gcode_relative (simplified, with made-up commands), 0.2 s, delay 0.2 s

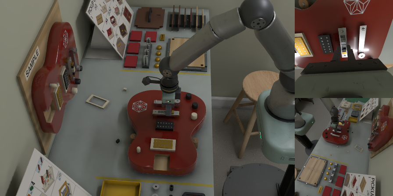R 498 46 89, 0 0 -100, 0 -100 0, 19. Base. Camera 461 1102 1207, 8 -70 -70, -100 -9 -2

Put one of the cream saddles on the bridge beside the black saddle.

G91 G1 X19.7 Y-17.9 Z18.0 A0.0 B0.0 C7.6 S18.8
